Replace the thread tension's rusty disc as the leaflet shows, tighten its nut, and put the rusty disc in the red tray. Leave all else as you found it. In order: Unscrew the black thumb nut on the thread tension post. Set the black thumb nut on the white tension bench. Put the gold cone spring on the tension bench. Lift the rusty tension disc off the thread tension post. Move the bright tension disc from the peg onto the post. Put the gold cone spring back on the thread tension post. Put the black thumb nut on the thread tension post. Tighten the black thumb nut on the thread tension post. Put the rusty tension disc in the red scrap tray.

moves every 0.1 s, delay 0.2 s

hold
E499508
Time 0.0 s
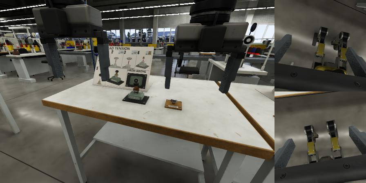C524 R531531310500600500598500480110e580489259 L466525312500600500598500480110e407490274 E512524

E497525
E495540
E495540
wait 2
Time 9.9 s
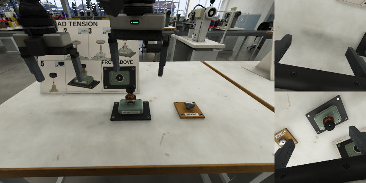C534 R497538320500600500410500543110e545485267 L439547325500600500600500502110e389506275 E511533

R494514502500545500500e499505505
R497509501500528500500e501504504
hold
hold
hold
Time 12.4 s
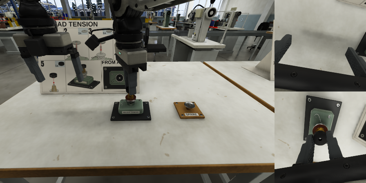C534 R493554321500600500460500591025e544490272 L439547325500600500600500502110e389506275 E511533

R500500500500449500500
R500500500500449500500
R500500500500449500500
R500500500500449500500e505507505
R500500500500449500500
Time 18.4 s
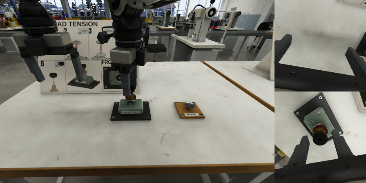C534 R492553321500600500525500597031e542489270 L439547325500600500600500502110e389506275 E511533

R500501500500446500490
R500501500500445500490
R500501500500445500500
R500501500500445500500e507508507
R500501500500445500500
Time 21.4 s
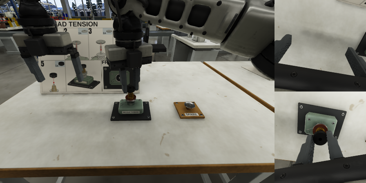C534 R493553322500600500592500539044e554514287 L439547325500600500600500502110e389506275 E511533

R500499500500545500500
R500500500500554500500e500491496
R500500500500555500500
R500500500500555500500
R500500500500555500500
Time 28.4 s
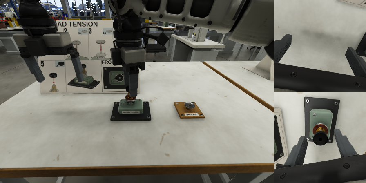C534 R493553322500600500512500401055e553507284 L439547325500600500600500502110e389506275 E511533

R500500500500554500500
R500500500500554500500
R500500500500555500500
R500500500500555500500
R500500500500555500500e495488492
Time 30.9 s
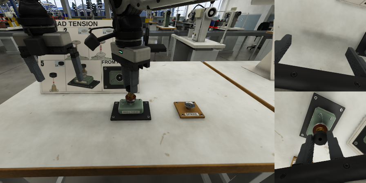C534 R493553321500600500423500564027e549495277 L439547325500600500600500502110e389506275 E511533

R500500500500445500500e505507506
R500500500500446500500
R500500500500446500500
R500500500500445500500
R500500500500445500500
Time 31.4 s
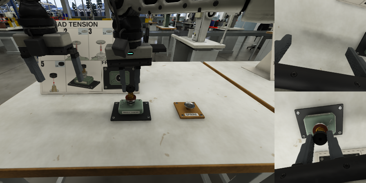C534 R493553321500600500406500466027e552500280 L439547325500600500600500502110e389506275 E511533

R500500500500445500500
R500500500500445500500
R500500500500446500500
R500500500500446500500e502507503
R500500500500445500500
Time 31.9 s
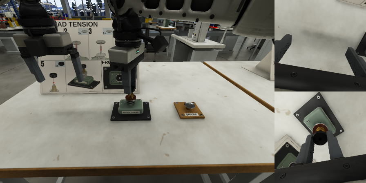C534 R492553321500600500482500402027e553506284 L439547325500600500600500502110e389506275 E511533

R500501500500445500500
R500501500500445500500
R500501500500445500500
R500501500500445500500
R500501500500445500500e500505502
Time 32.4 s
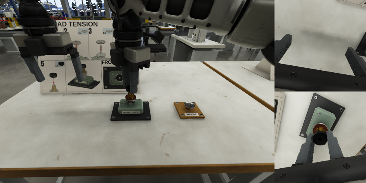C534 R493553321500600500576500435027e554510286 L439547325500600500600500502110e389506275 E511533

R500501500500446500500
R500501500500446500500
R500501500500449500500
R500501500500468500500
R500501500500489500500
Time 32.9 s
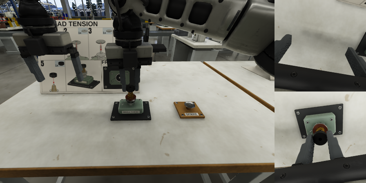C534 R493553321500600500597500523027e554513287 L439547325500600500600500502110e389506275 E511533

hold
hold
R500501500500503500529
R500501500500510500500
R500501500500528500500
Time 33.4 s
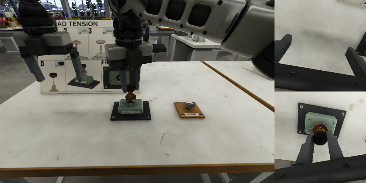C534 R493553321500600500592500539028e554514287 L439547325500600500600500502110e389506275 E511533

R500499500500545500500
R500499500500553500500
R500500500500555500500e499491497
R500500500500555500500
R500500500500554500500
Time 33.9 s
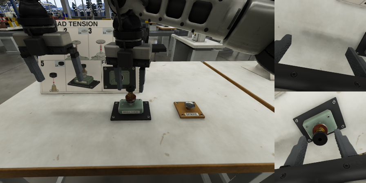C534 R493553321500600500592500461056e554511286 L439547325500600500600500502110e389506275 E511533

R500500500500554500500
R499500500500555500500
R500500500500555500500e499490495
R500500500500555501500
R500499500501555500500
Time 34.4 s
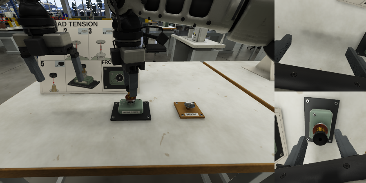C534 R493553321501600500512500401056e553507284 L439547325500600500600500502110e389506275 E511533

R500500500500554500500
R500500500500554500500
R500500500500555500500
R500500500500555500500e496489493
R500500500500555500500
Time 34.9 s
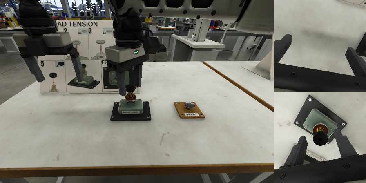C534 R492553321500600500420500440056e552502282 L439547325500600500600500502110e389506275 E511533

R500499500500554500500
R500500500500554500500
R500500500500555500500
R500500500500555500500
R500500500500554500500
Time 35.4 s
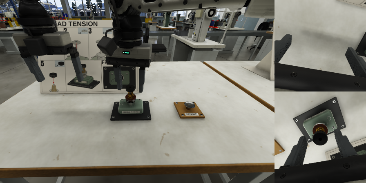C534 R493553321500600500408500539056e550497278 L439547325500600500600500502110e389506275 E511533

R500500500500554500500e491488490
R500500500500555500500
R500500500500555500500
R500500500500554500500
R500500500500550500460
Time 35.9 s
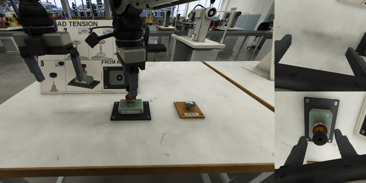C534 R493553322500600500488500599056e546491273 L439547325500600500600500502110e389506275 E511533

R500500500500528500460
R500499500500504500462
R500497500500490500500
R500495500500481500500
R500495500500467500500
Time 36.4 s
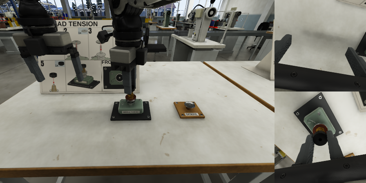C534 R492553321500600500526500596027e544489271 L439547325500600500600500502110e389506275 E511533

R500495500500454500500
R500495500500448500500
R500495500500447500500
R500495500500447500500
R500495500500447500500e505507506
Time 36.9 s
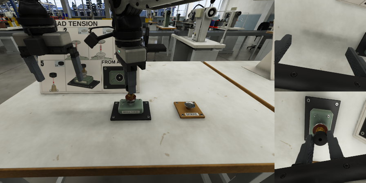C534 R492553321500600500446500584027e548494275 L439547325500600500600500502110e389506275 E511533

R500495500500447500500e504506505
R500495500500446500500e505507506
R500495500500446500500e504508506
R500495500500447500500
R500495500500447500500
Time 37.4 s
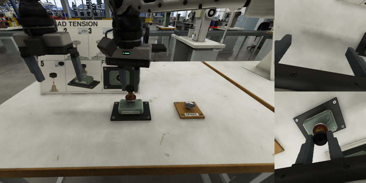C534 R493553321500600500400500497027e551499279 L439547325500600500600500502110e389506275 E511533

R500495500500447500500
R500495500500447500500
R500495500500447501500
R500496500500447501500
R500496500500446500500
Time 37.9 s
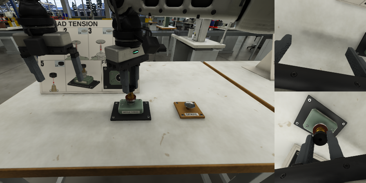C534 R493553321500600500449500414027e553504283 L439547325500600500600500502110e389506275 E511533

R500496500500446500500e499504502
R500496500500447500500
R500496500500447500500
R500496500500446500500
R500496500500446500500
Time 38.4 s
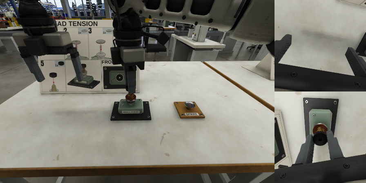C534 R493553321500600500547500412027e554508285 L439547325500600500600500502110e389506275 E511533

R500496500500447500500
R500497500500447500500
R499502499500446500500
R499502499500446499500
R500501499500450499500
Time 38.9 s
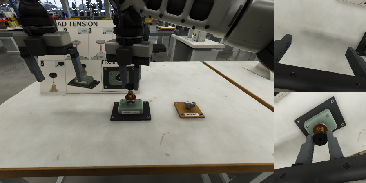C534 R493551322499600500600501494027e554512287 L439547325500600500600500502110e389506275 E511533

R499500499500469500500
hold
hold
hold
R505493495
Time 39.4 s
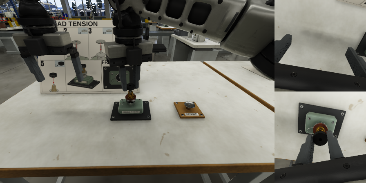C534 R492552322500600500591500540027e554514287 L439547325500600500600500502110e389506275 E511533

R511488488e514490496
R521495477
R530507467
R534516465
R531523466
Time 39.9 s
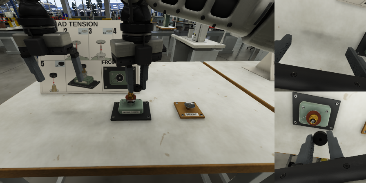C534 R501550312500600501592500540027e567512285 L439547325500600500600500502110e389506275 E511533

R524534473
R517541482
R509537490
R503528496
R501520499e502507501
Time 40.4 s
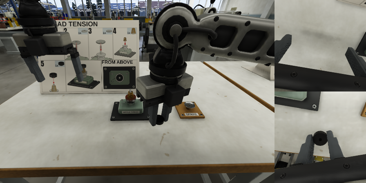C534 R513568300500600501592500540027e583522283 L439547325500600500600500502110e389506275 E511533

R500513500500500500515
R500506500
hold
hold
hold
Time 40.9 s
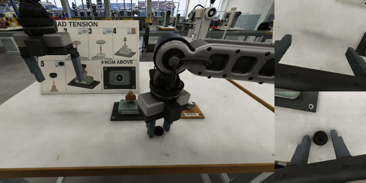C534 R513574299500600500592500540042e583524284 L439547325500600500600500502110e389506275 E511533

hold
R500491500500500500494
R500480500
R498469502
R495463505
R489461511
R483464518
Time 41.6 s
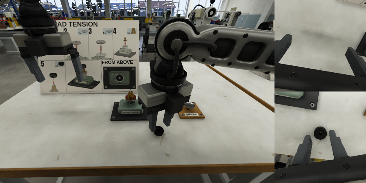C534 R512564300500600500592500540036e581518283 L439547325500600500600500502110e389506275 E511533

R476472525e466482504
R472481530e461480502
R470490533e458486502
R471497532
R479505523
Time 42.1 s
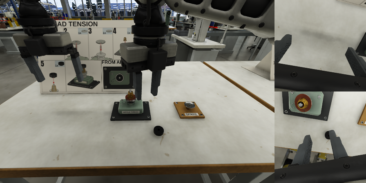C534 R501548313500600500592500540036e562509284 L439547325500600500600500502110e389506275 E511533

R488511514
R495509507
hold
hold
hold
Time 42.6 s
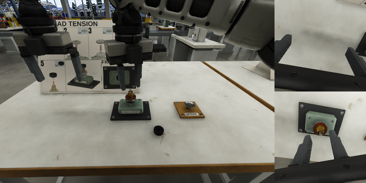C534 R492551321500600500592500540036e553511286 L439547325500600500600500502110e389506275 E511533

R500509500
R500517500
R500519500
R500516500
R500509500
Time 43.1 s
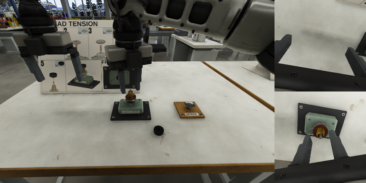C534 R492555321500600500591500540036e555513287 L439547325500600500600500502110e389506275 E511533

hold
hold
R501500500500500500464
hold
R500500500
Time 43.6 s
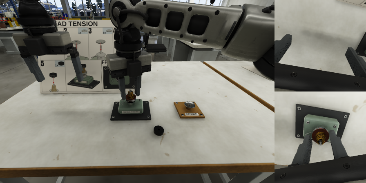C534 R492559321500600500592500540036e555515287 L439547325500600500600500502110e389506275 E511533

hold
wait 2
R500490500
R500479500
R501474499
R506477496
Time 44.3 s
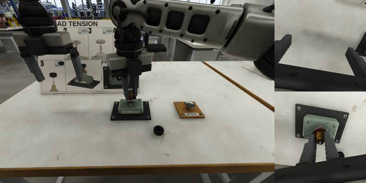C534 R493556321500600500592500540017e555513287 L439547325500600500600500502110e389506275 E511533

R521489487
R537501479
R545507475499500500500e552501491
R545509473e552502487
R544513473
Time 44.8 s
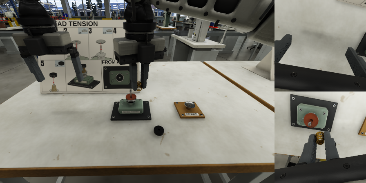C534 R501549316500600501592500540017e565510285 L439547325500600500600500502110e389506275 E511533

R542520475
R535531480
R525539486
R513537492
R505530496
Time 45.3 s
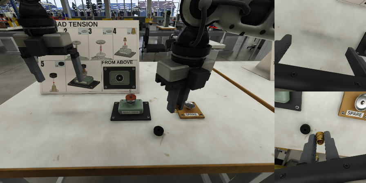C534 R525561302500600500592500540017e593518276 L439547325500600500600500502110e389506275 E511533

R502521499 L500500500
R500513500500500500516e501503500
R500506500
hold
hold
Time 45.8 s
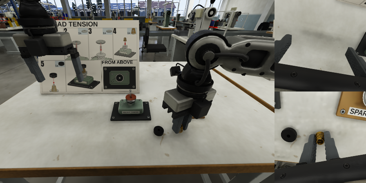C534 R528574301500600500591500540033e595522276 L439547325500600500600500502110e389506275 E511533

hold
hold
R500489500 L512500499500500500460
R501478502500500500516 L526501498500500500460
R508474512 L538501497500500500460
R517477524 L545501496500500500479
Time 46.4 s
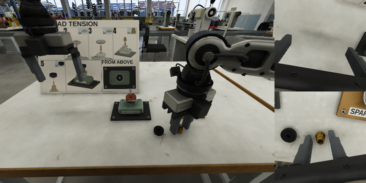C534 R528572301500600500591500540033e596522276 L441547325500600500600500503099e390505276 E511533

R525486535 L548501496e530482516
R528497540 L549502496e533483515
R525503535 L548502497e535486515
R519504526 L548502497e536488514
R510503514 L548501496e537490513
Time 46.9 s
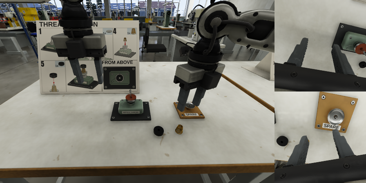C534 R539563317500600499591501540049e596521275 L468548323499600500600501502049e409495286 E511533

L545502496e536493512
L535506497500500499500e528496509
L523509498
L510506500
L503502500
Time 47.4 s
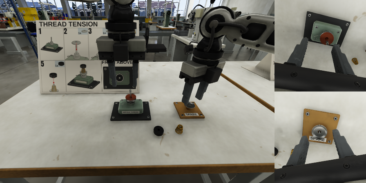C534 R543564322500600500591500541049e596521276 L491550321499600500600501503049e426492292 E511533

L500500500
hold
hold
hold
R500506500 L499510500
R499513501 L499521500
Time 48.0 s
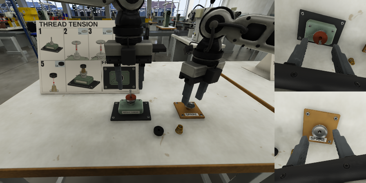C534 R543564322500600500591500540049e596521275 L493551321500600500600500503049e427492292 E511533

R499514501 L499523500
R499510500 L499517500
R500505500 L499510500
hold
R500500500
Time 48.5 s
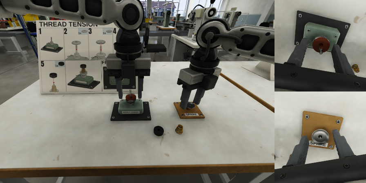C534 R542569322500600500591500540049e596524276 L492560321500600500600500503049e426495295 E511533

R500500500500500500480 L500499500500500500460
L500500500500500500460
L499500500500500501466
hold
hold
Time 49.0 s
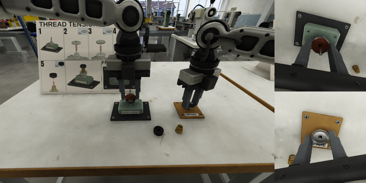C534 R543570323500600500591500540034e597524276 L492561321500600500600500503034e426496295 E511533

hold
R500493500 L500493500500500500505
R500486500 L501487500e502494495
R499489499 L501489500
hold
hold
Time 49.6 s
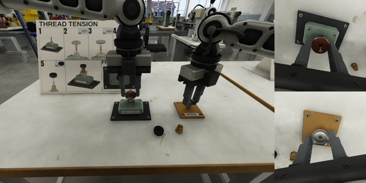C534 R542565323500600500591500540034e596522276 L492557322500600500600500503034e426494294 E511533

hold
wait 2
L500507500
L500513500500500500513
L500510500
hold
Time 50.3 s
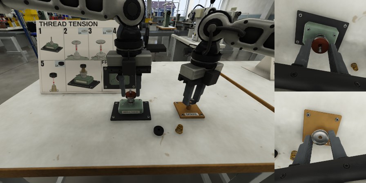C534 R542566322500600500591500540034e596522276 L493560321500600500600500503036e426495294 E511533

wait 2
L501500500
L502500500500500500460
L502500500500500500460
L502500500500500499466
hold
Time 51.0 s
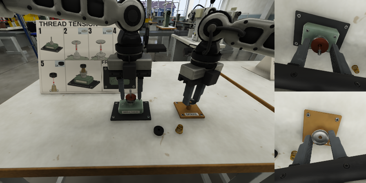C534 R542566322500600500591500540034e596522276 L493560321499600500600501503034e427495295 E511533

L502499500500500499496
L501493500
L500487500500500500496
L500489500500500500505
hold
hold
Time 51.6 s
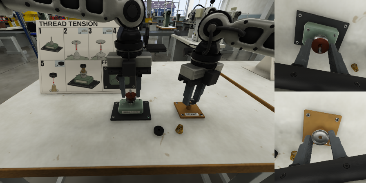C534 R542566322500600500591500540034e596522276 L493557321500600500600500503034e426494294 E511533

hold
hold
L500491500
R500498500 L499482500
R499485500 L492479501e494493492
R494472500 L482481502e487494491
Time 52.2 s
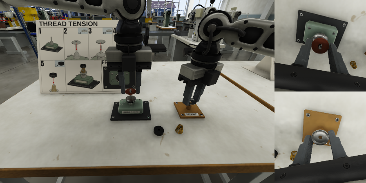C534 R542565322500600500591500540034e596522276 L493553321500600500600500503034e426493293 E511533

R481466500 L468488503e474500490
R468467500 L456496505e464507489
R456479499 L451500505e461511488
R449491499 L451500505e463512486
R446498499 L451500505e465513485
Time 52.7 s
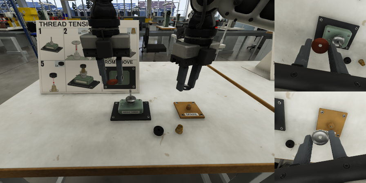C534 R532551322500600500591500540034e588515278 L477547323500600500600500503034e416493289 E511533

R446500499 L450500505e467515484
R446500499 L451500505e469516484
R449501499 L453500505e473516485
R460503499 L461500504e479514487
R473504500 L471500503e486511490
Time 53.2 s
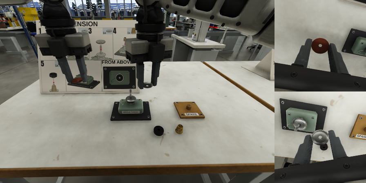C534 R500550322500600499591500540034e560511286 L447548326500600500600500503034e393503278 E511533

R487503501 L485500502
hold
hold
hold
R500503499
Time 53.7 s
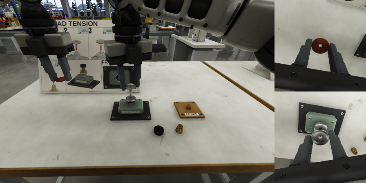C534 R492551322500600500591500540034e553511286 L439547327500600500600500503034e390506276 E511533

R500506499
R501507500
R500508500
R500513499
R500517500
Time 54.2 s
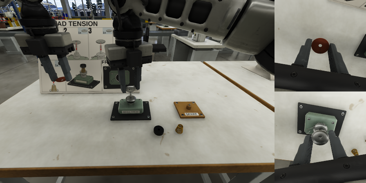C534 R493554321500600500591500540034e554513287 L439547327500600500600500503034e390506276 E511533

R500515500
R500510500
R500505500
hold
hold
